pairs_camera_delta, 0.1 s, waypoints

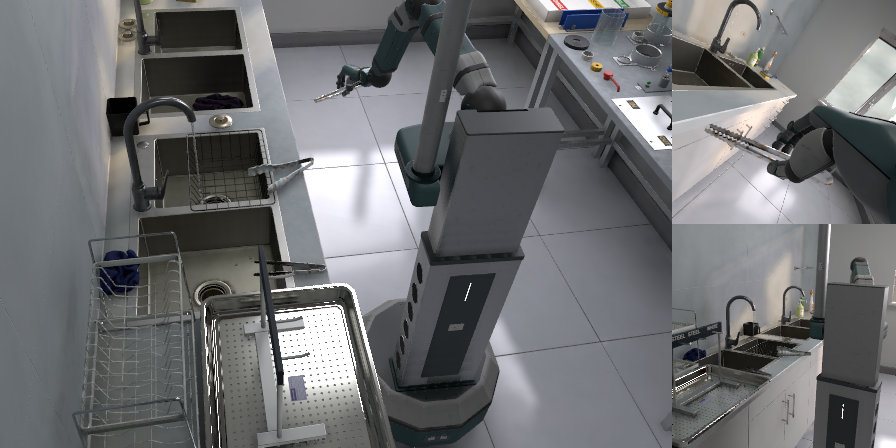R 24 -477 2269, -32 46 83, -32 -87 37, 17, tips 15 29 125, 25 59 126, 6 63 125. Base. Camera 1376, 7 -70 -71

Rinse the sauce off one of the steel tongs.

position x=-1 y=+0 z=+0 grip=-15 thumb thumb_x=+1 thumb_y=+3 thumb_z=-1 index index_x=-1 index_y=-4 index_z=-2 middle middle_x=+0 middle_y=-1 middle_z=+1 | base forward=-1 left=+0 turn_left=+11.0
